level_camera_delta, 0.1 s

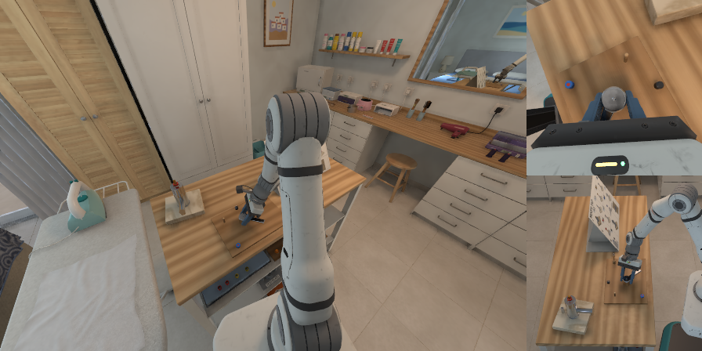R -86 631 473, -48 87 -12, -24 1 97, 41. Base. Camera 683, 0 64 77, 100 0 0

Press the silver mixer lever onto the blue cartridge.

R479453507500508500490 B500500500
